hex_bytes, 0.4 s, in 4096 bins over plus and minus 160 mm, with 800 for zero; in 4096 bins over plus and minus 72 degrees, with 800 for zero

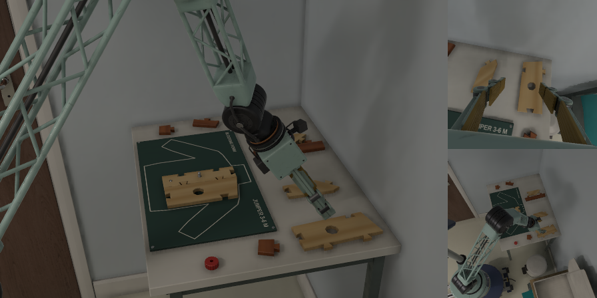R 203 808 1055, 52 84 15, 26 1 -96, 100. Base. Camera 903, -2 53 85, 100 3 0

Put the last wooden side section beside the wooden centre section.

8EA9A7A058038007DF6E4800800800
